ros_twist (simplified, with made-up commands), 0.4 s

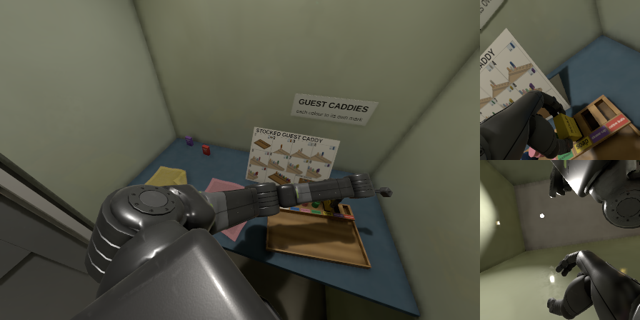R 243 -262 442, 83 -10 55, -52 23 82, 50, tips 15 14 124, 24 79 125, 6 80 125, -10 40 66, -22 39 59. L 606 92 93, -5 -2 -100, -80 -60 6, 41, tips 15 -14 125, 24 -69 126, 6 -69 126, -10 -43 56, -22 -42 51. Base. Head 48 43. Camera 46 61 688, 49 55 -68, 74 -67 0

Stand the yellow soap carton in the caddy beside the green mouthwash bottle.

right_twist: {linear: {x: 0.000, y: 0.000, z: 0.000}, angular: {x: 0.00, y: 0.00, z: 0.00}}
right_gripper: {position: 0.050}
right_thumb: {thumb_x: 0.000, thumb_y: 0.000, thumb_z: 0.000}
right_index: {index_x: 0.000, index_y: 0.000, index_z: 0.000}
right_middle: {middle_x: 0.000, middle_y: 0.000, middle_z: 0.000}
right_ring: {ring_x: 0.000, ring_y: 0.000, ring_z: 0.000}
right_little: {little_x: 0.000, little_y: 0.000, little_z: 0.000}
left_twist: {linear: {x: 0.000, y: 0.000, z: -0.012}, angular: {x: 0.00, y: 0.00, z: 0.00}}
left_gripper: {position: 0.025}
left_thumb: {thumb_x: 0.000, thumb_y: 0.000, thumb_z: 0.000}
left_index: {index_x: 0.000, index_y: 0.000, index_z: 0.000}
left_middle: {middle_x: 0.000, middle_y: 0.000, middle_z: 0.000}
left_ring: {ring_x: 0.000, ring_y: 0.000, ring_z: 0.000}
left_little: {little_x: 0.000, little_y: 0.000, little_z: 0.000}
cmd_vel: {linear: {x: 0.000, y: 0.000}, angular: {z: 0.000}}
head: {pan: 0.00, tilt: 0.00}
